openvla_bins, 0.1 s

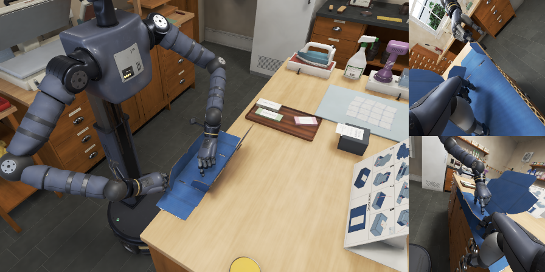R -184 193 1087, 12 39 91, 88 -47 9, 41, tips 15 8 124, 16 84 125, 6 44 75, -10 40 66, -21 39 59. L 15 132 1193, 20 79 58, 46 -60 66, 60, tips 11 5 124, 13 -98 125, 6 -44 73, -10 -41 65, -21 -39 58. Base. Camera 1799, -1 -74 -68

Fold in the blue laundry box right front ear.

139 124 129 128 128 128 110 128 128 128 128 128 128 128 128 128 128 128 128 128 128 128 128 128 128 128 128 128 158 128 128 128 128 128 128 128 128 128 128 128 128 128 128 128 128 128 128
